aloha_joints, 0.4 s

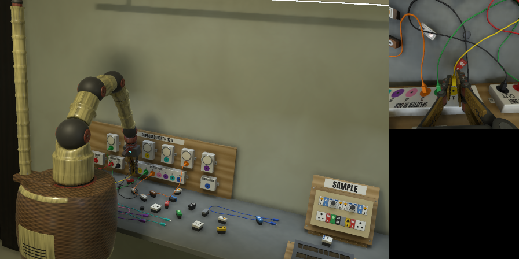R joints -10 47 31 67 -8 21 18, 752 119 90, 24 -1 -97, 1 100 0, 11. Torso joints 433. Base. Camera -1093 -902 968, 91 32 -27, 35 -93 8
[-0.181, 0.824, 0.539, 1.177, -0.136, 0.365, 0.312, 0.08, 0.433, 0.000, 0.000, 0.000]

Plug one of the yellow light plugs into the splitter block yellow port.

[-0.179, 0.835, 0.537, 1.165, -0.144, 0.364, 0.316, 0.00, 0.433, 0.000, 0.000, 0.000]
